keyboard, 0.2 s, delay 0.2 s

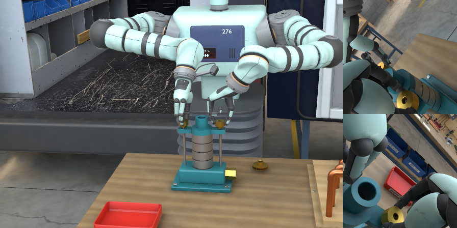R 15 478 1348, 0 100 1, -36 1 -93, 12, tips 13 22 104, 13 56 105, 6 37 60. L 116 478 1329, 1 100 0, 93 -1 -36, 12, tips 13 -23 104, 13 -58 105, 6 -37 61. Base. Camera 673, -1 32 95, 100 4 0

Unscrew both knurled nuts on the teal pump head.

R> d1 w1 q24 x12 middle 0 0 -1 L> q24 x12 middle 0 0 -1
